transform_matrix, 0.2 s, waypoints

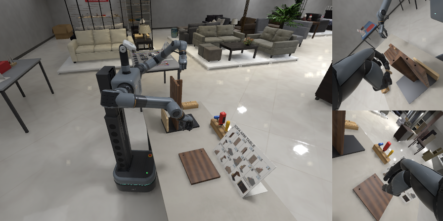R 499 -342 1064, 1 -1 -100, 80 60 0, 10, tips 17 33 123, 25 60 125, 6 60 125, -14 61 121. L 475 206 1255, -1 1 -100, -14 99 1, 0, tips 17 -36 108, 25 -55 108, 6 -44 66, -13 -42 58. Base. Camera 433 -1232 1799, -6 83 -56, 100 6 -1
right matrix: -0.603 0.797 0.009 0.499 0.797 0.603 -0.006 -0.342 -0.010 0.003 -1.000 1.064; gripper: 0.010; thumb: 0.017 0.033 0.123; index: 0.025 0.060 0.125; middle: 0.006 0.060 0.125; ring: -0.014 0.061 0.121
left matrix: -0.989 -0.144 -0.014 0.475 -0.145 0.989 0.012 0.206 0.013 0.014 -1.000 1.255; gripper: 0.000; thumb: 0.017 -0.036 0.108; index: 0.025 -0.055 0.108; middle: 0.006 -0.044 0.066; ring: -0.013 -0.042 0.058
base: 0.000 0.000 0.000

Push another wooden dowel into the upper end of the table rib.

right matrix: -0.604 0.797 0.009 0.499 0.797 0.604 -0.005 -0.342 -0.009 0.004 -1.000 1.064; thumb: 0.016 0.034 0.124; index: 0.024 0.060 0.125; ring: -0.014 0.060 0.121
left matrix: -0.991 -0.134 -0.012 0.470 -0.134 0.991 0.006 0.164 0.011 0.008 -1.000 1.250; thumb: 0.018 -0.038 0.107; index: 0.025 -0.052 0.107; middle: 0.006 -0.044 0.065
base: 0.000 0.000 0.001
